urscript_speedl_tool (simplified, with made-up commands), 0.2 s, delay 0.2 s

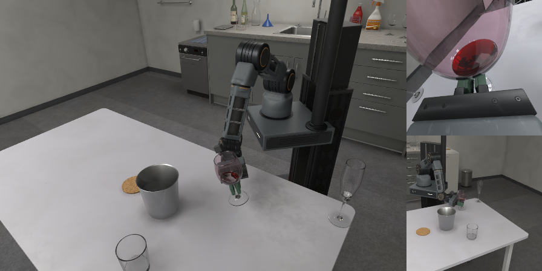R 66 582 633, 2 17 -99, -97 25 2, 7. Camera 1433, -3 52 86, 100 6 0

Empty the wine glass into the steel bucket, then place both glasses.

speedl(in_tool([0.105, 0.147, 0.050, -0.46, 0.16, 0.50]), a=5)
rq_move(255)
